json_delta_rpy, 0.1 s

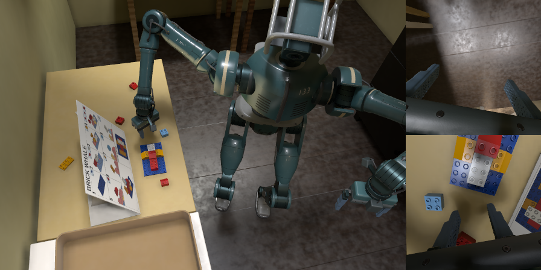R 118 -522 68, -1 -2 -100, 78 -63 0, 46. L 477 246 351, 0 0 -100, 0 100 0, 110. Base. Camera 979 -186 1292, -59 -6 -81, -16 99 4

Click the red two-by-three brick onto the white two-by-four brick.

{"right": {"position": {"x": -22.6, "y": -10.8, "z": -3.4}, "rotation": {"roll": 0.2, "pitch": 0.1, "yaw": 7.1}}}
